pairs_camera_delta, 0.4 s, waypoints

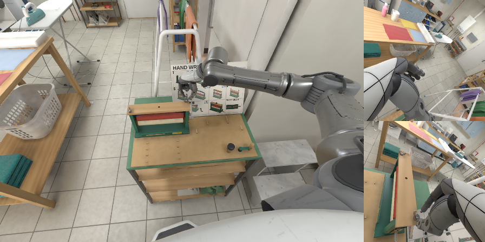R 24 -118 765, 1 61 79, -89 -35 29, 8, tips 16 33 134, 17 67 135, 6 48 80, -11 43 72. L -385 -219 313, 48 -38 79, 86 4 -50, 104, tips 9 10 133, 25 -112 135, 6 -113 135, -11 -113 131. Base. Head -17 52. Camera 755, 0 -62 -79

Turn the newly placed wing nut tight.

R: position x=+0 y=-1 z=-1 rotation rx=+13.4 ry=-33.6 rz=-41.9 grip=-1 thumb thumb_x=+0 thumb_y=+1 thumb_z=+0 index index_x=-1 index_y=+0 index_z=+0 middle middle_x=+0 middle_y=+0 middle_z=+0 ring ring_x=+0 ring_y=+0 ring_z=+0 | L: position x=-1 y=+0 z=+0 rotation rx=+0.0 ry=+0.0 rz=+0.0 | base forward=+0 left=+0 turn_left=+0.1 | head pan=+0.3 tilt=-0.4
